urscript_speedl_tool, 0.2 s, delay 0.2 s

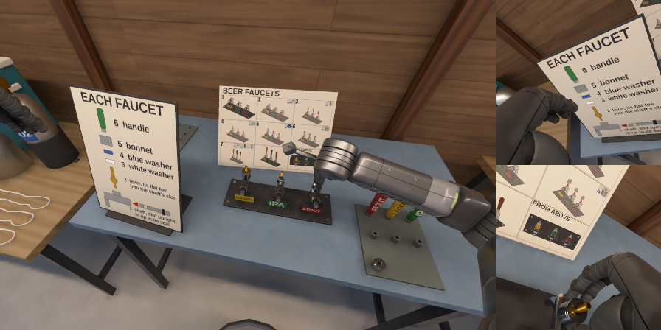R 210 493 408, 0 100 0, 46 0 89, 18, tips 9 31 124, 25 63 125, 6 65 125, -10 42 56, -22 41 51. L -323 197 221, 0 100 0, 16 0 -99, 96, tips 15 12 123, 21 -106 124, 4 -106 125, -13 -107 122, -28 -104 102. Base. Head -9 45. Camera 620, 0 71 70, 100 0 0

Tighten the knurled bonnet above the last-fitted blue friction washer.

speedl(in_tool([0.000, 0.000, 0.000, 0.00, 0.00, 0.00]), a=5) # right
rq_move(199) # right
set_thumb([-0.014, -0.041, 0.009]) # right
set_index([0.006, 0.023, 0.006]) # right
set_middle([0.000, 0.023, 0.006]) # right
set_ring([0.000, 0.000, 0.000]) # right
set_little([0.000, 0.000, 0.000]) # right
speedl(in_tool([0.000, 0.000, 0.000, 0.00, 0.00, 0.00]), a=5) # left
rq_move(0) # left
set_thumb([0.000, 0.000, 0.000]) # left
set_index([0.000, 0.000, 0.000]) # left
set_middle([0.000, 0.000, 0.000]) # left
set_ring([0.000, 0.000, 0.000]) # left
set_little([0.000, 0.000, 0.000]) # left
set_base([0.000, 0.000, 0.00])
set_head([0.00, 0.00])
